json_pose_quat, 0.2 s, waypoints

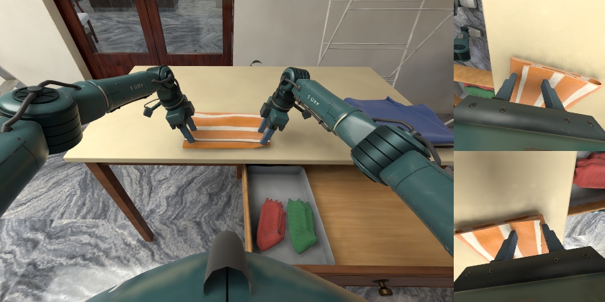R 630 -122 180, 0 30 -95, -100 0 0, 51. L 634 121 184, 1 -30 -96, 100 0 1, 51. Base. Head 0 46. Camera 110 0 637, 70 0 -72, 0 -100 0
{"right": {"position": [0.630, -0.122, 0.180], "rotation": [0.105, -0.698, 0.700, 0.108], "gripper": 0.051}, "left": {"position": [0.634, 0.121, 0.184], "rotation": [0.109, 0.700, 0.699, -0.103], "gripper": 0.051}, "base": [0.000, 0.000, 0.000], "head": [0.001, 0.800]}

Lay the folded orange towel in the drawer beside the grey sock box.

{"right": {"position": [0.630, -0.121, 0.176], "rotation": [0.108, -0.698, 0.700, 0.108]}, "left": {"position": [0.634, 0.119, 0.179]}, "base": [0.000, 0.000, -0.001], "head": [0.003, 0.799]}
